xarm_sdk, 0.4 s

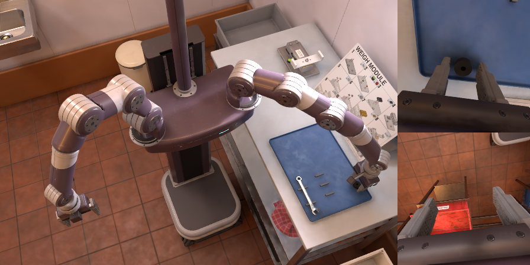R 239 -498 243, 0 0 -100, 0 100 0, 94. L 447 546 29, -1 -2 -100, -100 8 1, 45. Base. Camera 777 -224 1496, -48 15 -87, 37 93 -4
right.set_servo_cartesian([238.9, -498.1, 243.5, 179.9, -0.1, -180.0])
right.set_gripper_position(850)
left.set_servo_cartesian([446.8, 545.6, 28.7, 179.6, -0.9, -94.4])
left.set_gripper_position(410)
base.move(0.0, 0.0, 0.0)

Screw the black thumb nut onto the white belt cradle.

right.set_servo_cartesian([238.9, -498.1, 243.4, 180.0, -0.1, -180.0])
left.set_servo_cartesian([447.5, 545.4, 21.0, 179.7, -0.8, -94.5])
base.move(0.2, 0.0, 0.0)
